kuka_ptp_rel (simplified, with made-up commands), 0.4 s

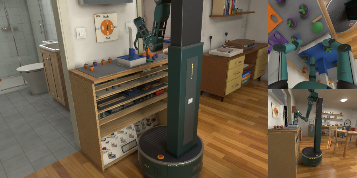R joints 5 7 128 -36 -104 -141, 409 -98 951, 5 -4 -100, -46 88 -6, 68, tips 0 -42 152, 37 21 153, -37 21 152. Torso joints 713. Base. Camera -976 1150 1307, 72 -59 -37, -65 -76 -4

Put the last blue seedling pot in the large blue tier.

PTP_REL {A1 8.46, A2 13.74, A3 -22.65, A4 9.52, A5 2.75, A6 -0.03}
GRIP(68.7)
